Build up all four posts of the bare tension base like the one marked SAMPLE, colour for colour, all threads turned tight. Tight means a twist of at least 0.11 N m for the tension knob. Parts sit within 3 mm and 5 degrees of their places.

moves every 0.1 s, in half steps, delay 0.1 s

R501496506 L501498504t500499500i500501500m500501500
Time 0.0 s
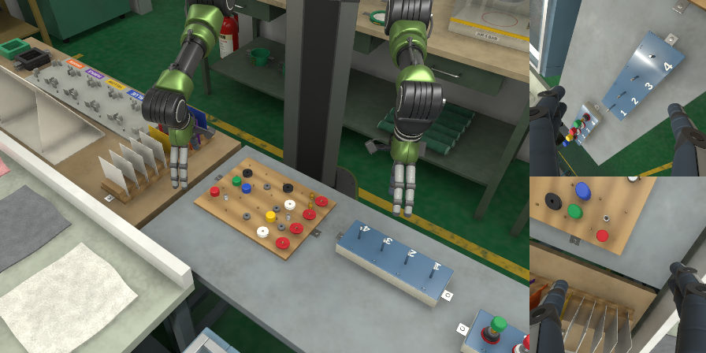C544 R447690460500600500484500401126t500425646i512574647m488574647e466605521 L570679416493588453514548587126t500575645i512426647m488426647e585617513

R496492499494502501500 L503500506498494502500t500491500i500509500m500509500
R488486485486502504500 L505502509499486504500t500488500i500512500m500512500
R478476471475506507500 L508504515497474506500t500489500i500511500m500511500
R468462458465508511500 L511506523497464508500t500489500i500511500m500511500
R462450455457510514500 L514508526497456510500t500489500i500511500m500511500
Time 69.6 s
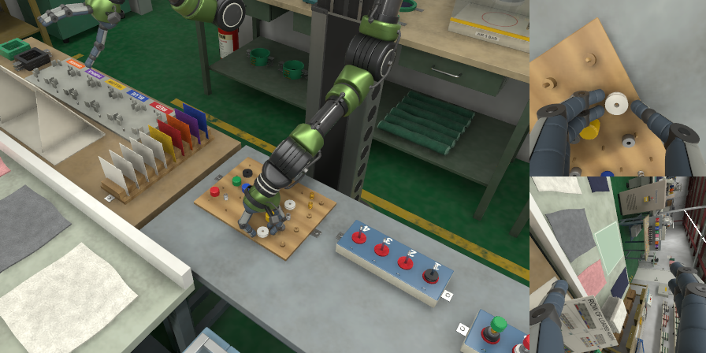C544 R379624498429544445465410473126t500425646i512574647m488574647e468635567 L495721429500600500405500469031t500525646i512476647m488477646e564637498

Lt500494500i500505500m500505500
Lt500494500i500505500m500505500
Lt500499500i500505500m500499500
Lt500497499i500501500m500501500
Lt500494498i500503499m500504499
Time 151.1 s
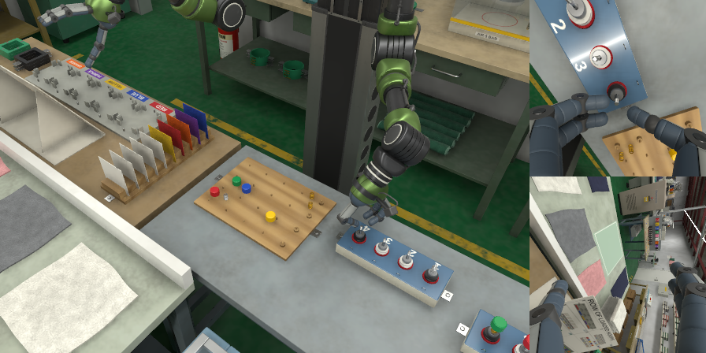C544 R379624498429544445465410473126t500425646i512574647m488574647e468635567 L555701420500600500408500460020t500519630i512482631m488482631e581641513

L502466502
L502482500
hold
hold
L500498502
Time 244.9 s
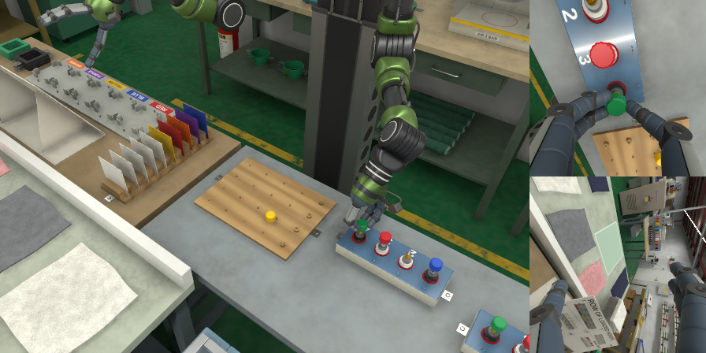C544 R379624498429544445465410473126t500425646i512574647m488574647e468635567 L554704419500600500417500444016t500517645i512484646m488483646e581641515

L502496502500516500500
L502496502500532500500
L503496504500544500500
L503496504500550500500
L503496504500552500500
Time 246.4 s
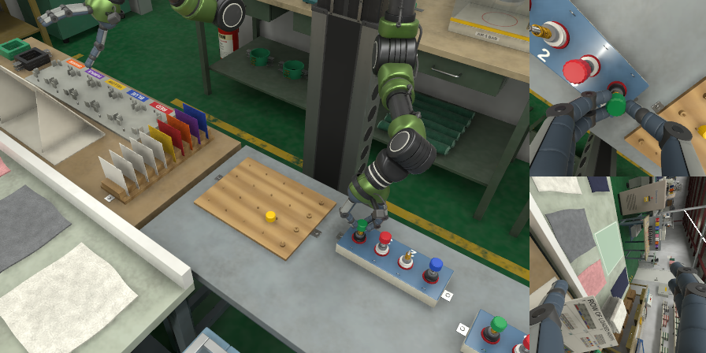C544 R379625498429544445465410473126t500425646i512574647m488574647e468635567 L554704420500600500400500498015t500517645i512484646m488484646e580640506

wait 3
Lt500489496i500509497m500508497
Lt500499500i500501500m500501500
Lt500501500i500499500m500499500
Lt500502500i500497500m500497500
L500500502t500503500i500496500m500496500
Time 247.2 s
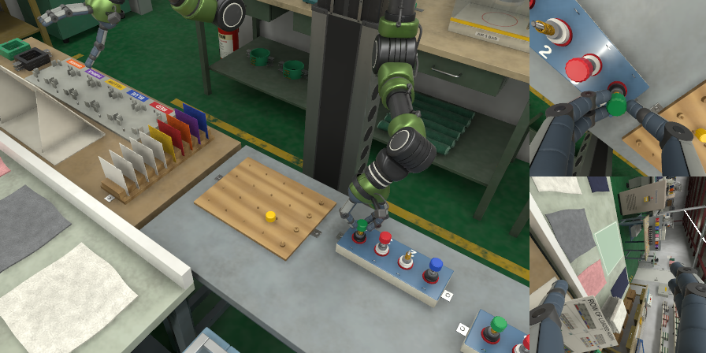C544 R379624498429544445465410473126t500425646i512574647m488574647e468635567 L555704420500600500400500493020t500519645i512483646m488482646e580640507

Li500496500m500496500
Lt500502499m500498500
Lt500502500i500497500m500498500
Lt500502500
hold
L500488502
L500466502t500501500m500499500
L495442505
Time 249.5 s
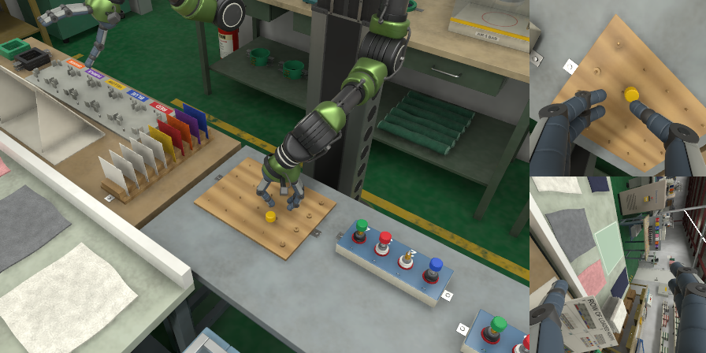C544 R379624498429544445465410473126t500425646i512574647m488574647e468635567 L504707440501600500400500504030t500524645i512477647m488477646e572640508

L477520511
L489514506
hold
hold
L500500502
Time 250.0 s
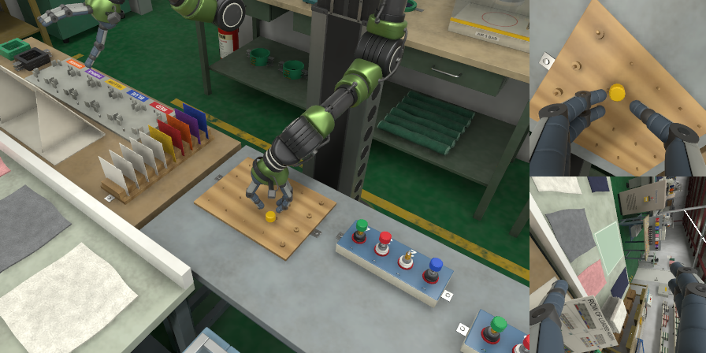C544 R379624498429544445465410473126t500425646i512574647m488574647e468635567 L500711442500600500400500505030t500524645i512477647m488477646e571640507

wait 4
L502498502
hold
hold
L502522502
L502544500498500500500
L502552500
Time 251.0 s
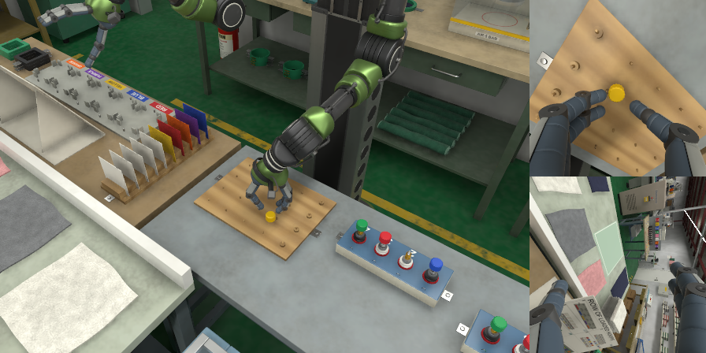C544 R379624498429544445465410473126t500425646i512574647m488574647e468635567 L500713442500600500400500505030t500524645i512477647m488477646e571640507

L500544500
L500526502
hold
hold
hold
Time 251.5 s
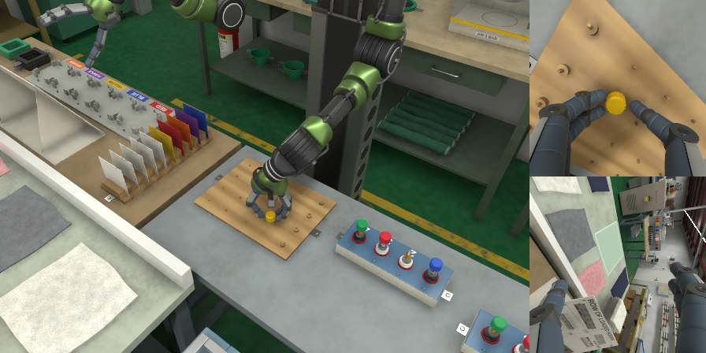C544 R379624498429544445465410473126t500425646i512574647m488574647e468635567 L499719442500600500400500505030t500524645i512477647m488477646e570639506

hold
Lt500496500i500505500m500504500
hold
Lt500496500i500505500m500504500
Lt500496500i500505500m500504500
Lt500496500i500505500m500504500
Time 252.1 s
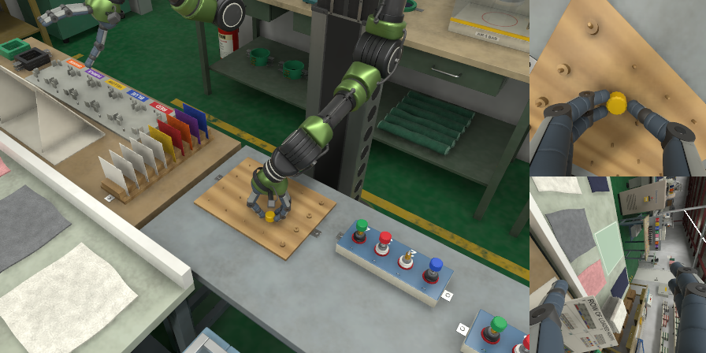C544 R379624498429544445465410473126t500425646i512574647m488574647e468635567 L499719442500600500400500505021t500520645i512482647m488481646e570640506

Lt500501500i500501500m500504500
Lt500499500i500502499m500501500
Lt500495498i500504498m500502499
Lt500493498i500505498m500502499
Lt500495498i500504499
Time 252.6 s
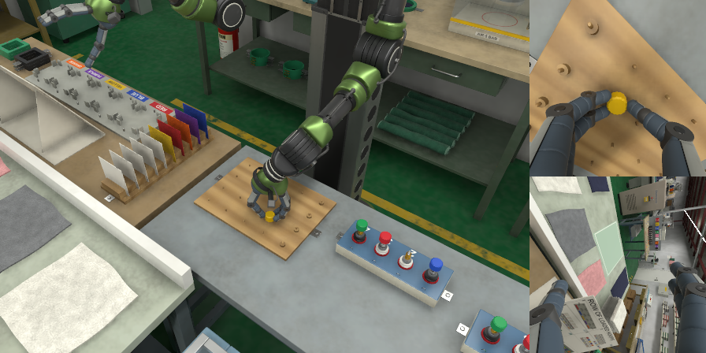C544 R379624498429544445465410473126t500425646i512574647m488574647e468635567 L499719442500600500400500505019t500519645i512483647m488483646e570640506

L502486502
L502462500m500503499
L515436494500498500500
L538412481500492500500
L566410467500484500500
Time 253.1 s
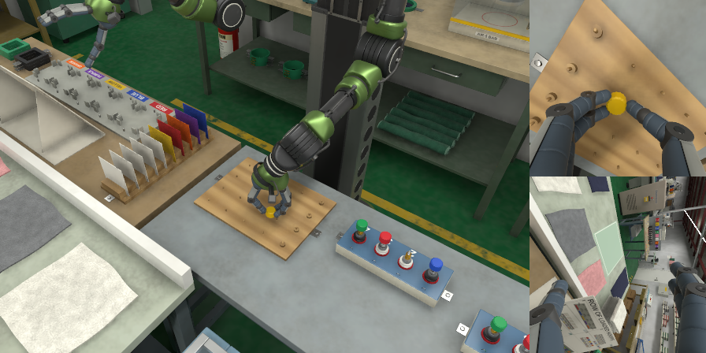C544 R379624498429544445465410473126t500425646i512574647m488574647e468635567 L501711441500600500400500504019t500519645i512483647m488483646e572640507

L593424454500476500500t500495499i500505499
L610446445500472500500m500504499
L621462440500470498500t500494498i500506498
L625472437500470498500
L625474435500470498500
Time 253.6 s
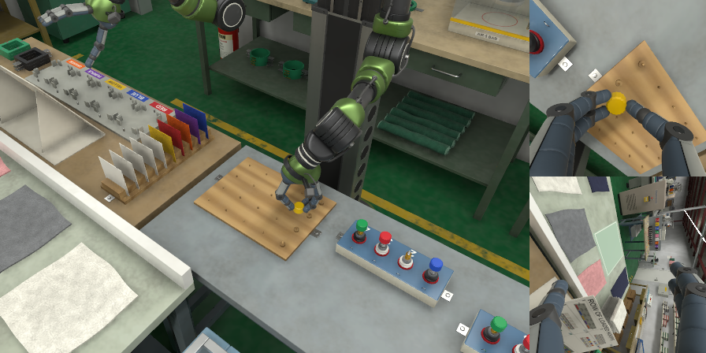C544 R379624498429544445465410473126t500425646i512574647m488574647e468635567 L522700430500600500401499485018t500518645i512483647m488483646e577641511

L625476437500470500500
L625476437500470498500
L625476437500470498500
L627476437500470498500
L627478435500470500500
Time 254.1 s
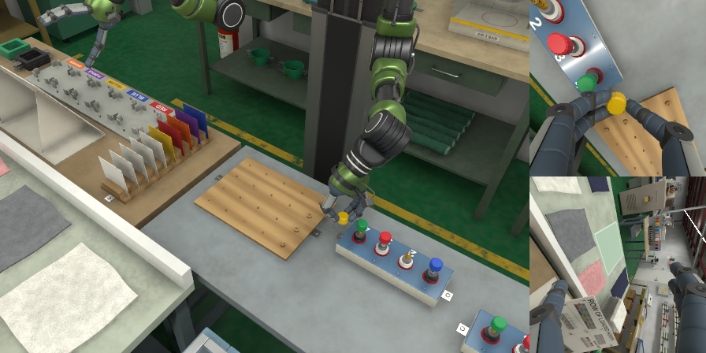C544 R379624498429544445465410473126t500425646i512574647m488574647e468635567 L547695417500600500406500465018t500518645i512483647m488483647e580641508

L627478435500470500500
L621484438500470498500
L614492443500472498500
L599504453500478498500
L580518461t500495499m500505498
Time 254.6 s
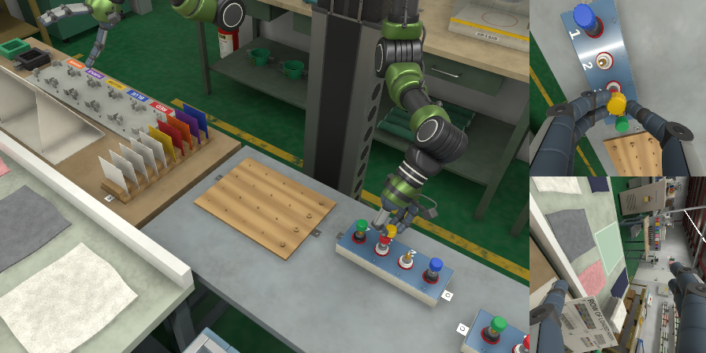C544 R379624498429544445465410473126t500425646i512574647m488574647e468635567 L571693404499600500415500447018t500518645i512483647m488483647e583639500

L557526472
L536528483
L519524491
L508516499
L502508502
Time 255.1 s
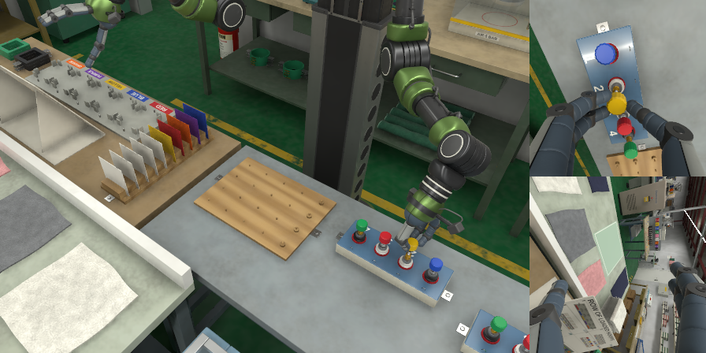C544 R379624498429544445465410473126t500425646i512574647m488574647e468635567 L579698400500600500417500445018t500519645i512484647m488483646e584638496

hold
L500500502
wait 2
L500504502
L502510502
L502514502
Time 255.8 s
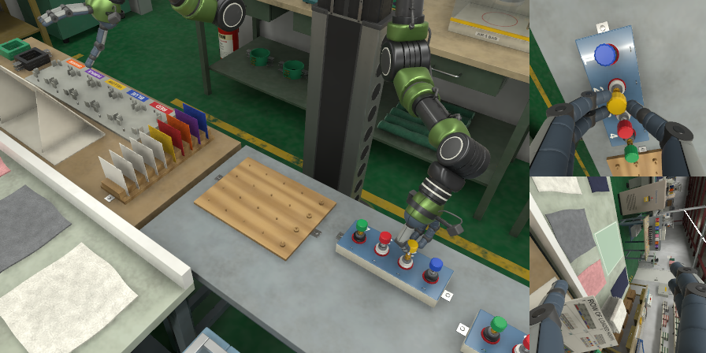C544 R379624498429544445465410473126t500425646i512574647m488574647e468635567 L579699400500600500417500445018t500519645i512484647m488483646e584638496

L502516502500498500500
L501514504
L501512504
hold
L500504502
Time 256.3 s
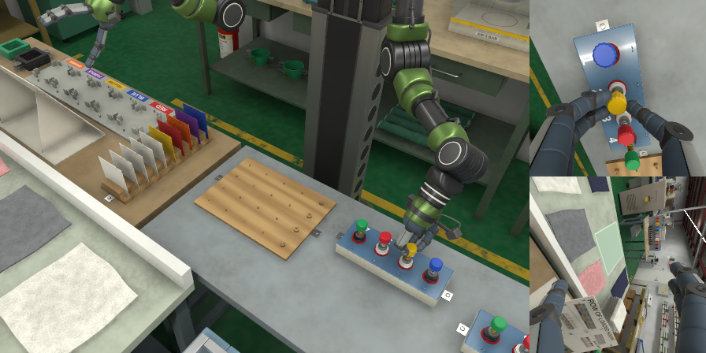C544 R379624498429544445465410473126t500425646i512574647m488574647e468635567 L579702400500600500417500444018t500519645i512484647m488484646e584638496

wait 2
Lt500495498i500504499m500503499
Lt500498500i500501500m500501500
Lt500501500i500499500m500499500
Lt500502500i500498500m500498500
Lt500503500i500497500m500497500
hold
Li500497500
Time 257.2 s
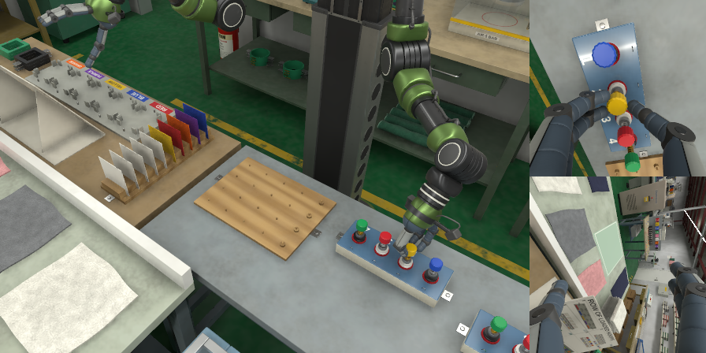C544 R379624498429544445465410473126t500425646i512574647m488574647e468635567 L579703400500600500417500444025t500522646i512480647m488480646e584638496

Lm500499500
L504498503m500499500
L520498516m500499500
L530498530
L494498545
L450500549
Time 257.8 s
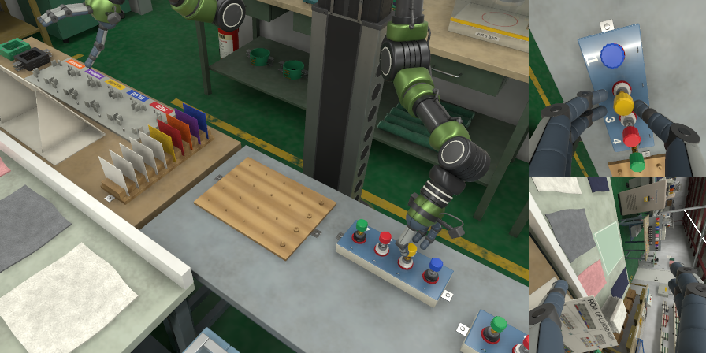C544 R379625498429544445465410473126t500425646i512574647m488574647e468635567 L581702403500600499417500444034t500530647i512479647m488479646e584639499

L442500502t500491498
L466498440
L524496408t500499500
L572498420
L571502485i500511497
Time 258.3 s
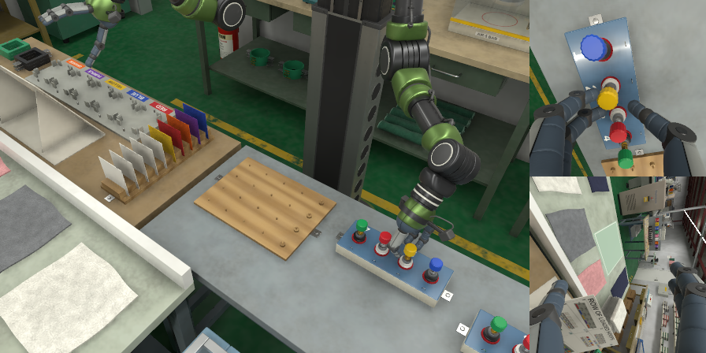C544 R379624498429544444465410473126t500425646i512574647m488574647e468635567 L579702397500600501417501444032t500522645i512475648m488472648e585637492

L541502549i500505499
L478502592i500501500
L430496584m500501500
L426498524
L461496451
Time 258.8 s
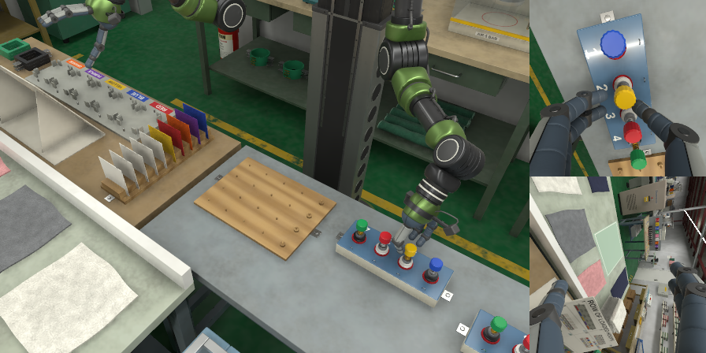C544 R379624498429544445465410473126t500425646i512574647m488574647e468635567 L576703406500600500417500444028t500524646i512479647m488479646e583640502

L525496410
L574500418
L572502482i500512498
L540502547i500506499m500507499
L478502592i500501500
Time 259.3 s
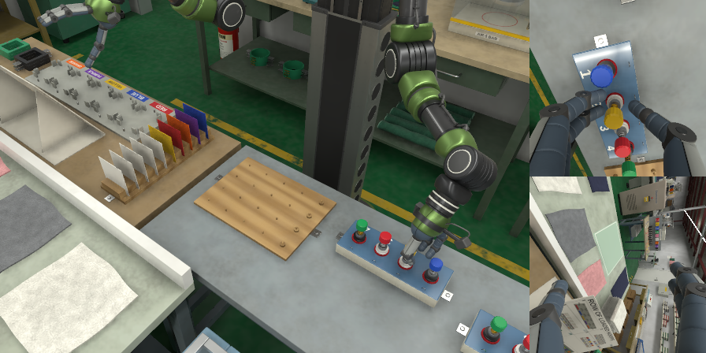C544 R379625497429544445466410473126t500425646i512574647m488574647e468635567 L583703397500600500417500444027t500523646i512479647m488478647e586637493

L430494584m500501500
L426496524i500499500
L461494451
L525498410
L574502418
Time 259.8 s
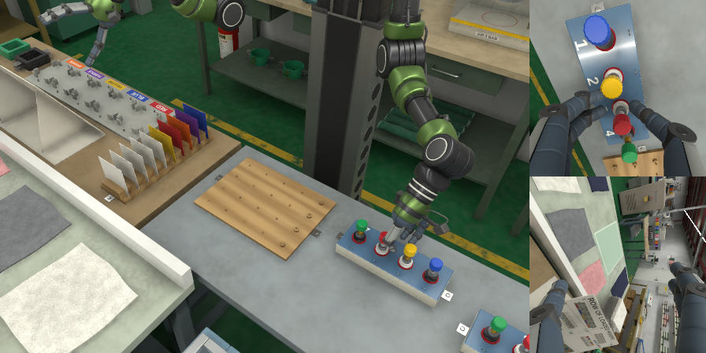C544 R379624499429544444465410473126t500425646i512574647m488574647e468635567 L575702401501600500417501444032t500523646i512468648m488479647e584638495

L574504480i500512498
L542502547m500507499
L478500592i500502500
L428494584m500501500
L426496524i500499500
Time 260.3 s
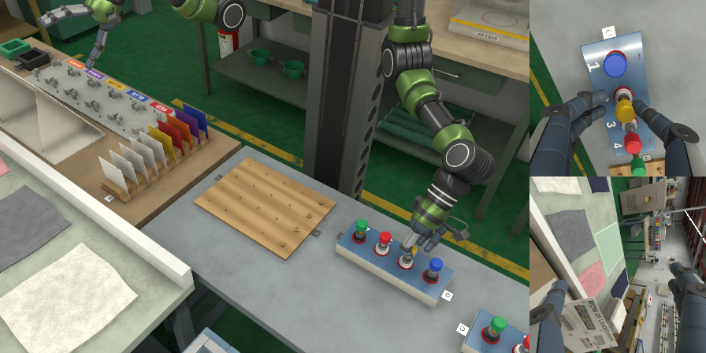C544 R380624497429544445466410473126t500425646i512574647m488574647e468635567 L579703404500600500417500444031t500527647i512479647m488479647e584639501

L461496451
L527498410
L574502418
L574502480i500512498
L540502547i500506499
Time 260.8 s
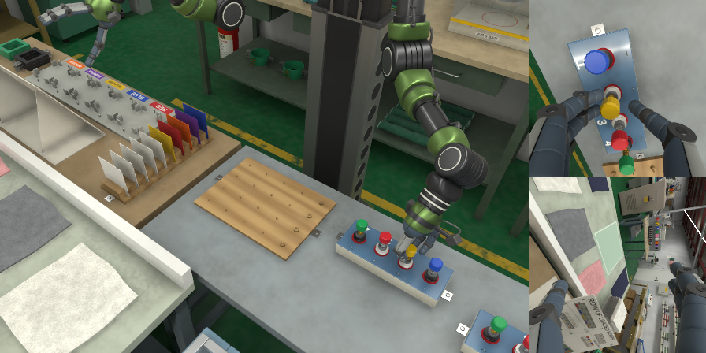C544 R379625498429544445465410473126t500425646i512574647m488574647e467635567 L582703395500600500417500444029t500523646i512477647m488476647e586636490

L476500592i500502500m500503499
L428494584
L426496524i500499500
L461496451
L527498410
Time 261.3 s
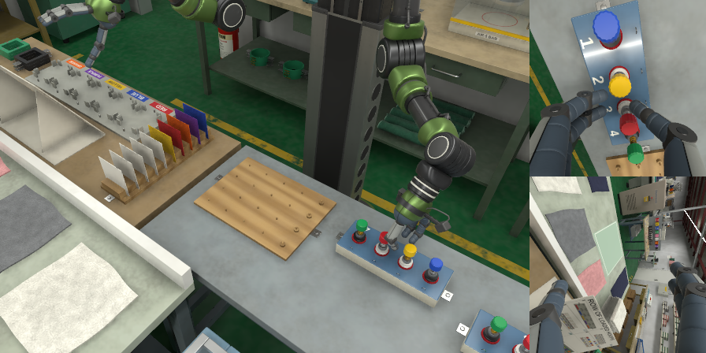C544 R379624499429544445465410473126t500425646i512574647m488574647e468635567 L574703404500600500417500444028t500523646i512476647m488479646e583639499

L574502416
L574502480i500512498
L540502547i500506499
L478500592i500502500
L430494584
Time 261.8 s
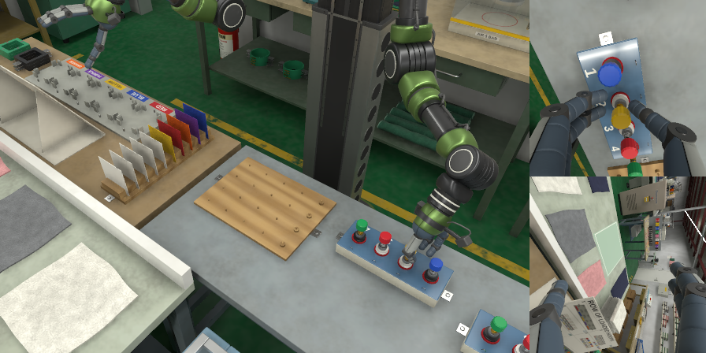C544 R380624496429544445466410473126t500425646i512574647m488574647e468635567 L583703400500600499417500444031t500527647i512479646m488478647e585638497

L426496524i500499500
L461496451
L525498410
L574502416
L574502480i500512498
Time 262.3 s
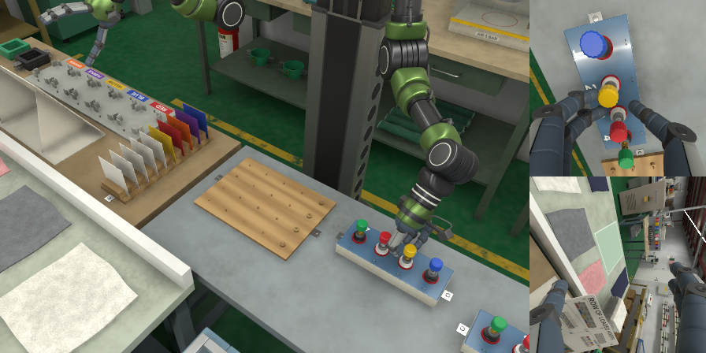C544 R379624499429544444465410473126t500425646i512574647m488574647e468635567 L578703398501600501417501444033t500523646i512474647m488472647e585637492

L542502547i500506499
L478500592i500502500
L430494584
L426496524i500499500
L461496451
